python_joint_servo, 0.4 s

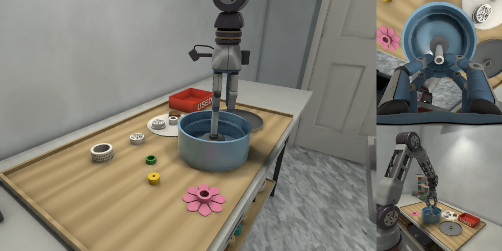R joints -17 19 117 0 44 77, 743 132 155, 0 0 -100, 50 -87 0, 23, tips 19 -19 147, 18 20 146, -18 19 147, -18 -19 146. Torso joints 361. Base. Camera 509 640 362, 50 -75 -44, -83 -56 1
arm.servo_j([-0.289, 0.329, 2.046, -0.003, 0.771, 1.344])
arm.gripper.move(0.023)
arm.move_thumb(0.019, -0.019, 0.147)
arm.move_index(0.018, 0.020, 0.146)
arm.move_middle(-0.018, 0.019, 0.147)
arm.move_ring(-0.018, -0.019, 0.146)
torso.move(0.361)
base.move(0.000, 0.000, 0.000)

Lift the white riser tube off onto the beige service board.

arm.servo_j([-0.320, 0.337, 2.035, 0.002, 0.773, 2.288])
arm.move_index(0.018, 0.020, 0.147)
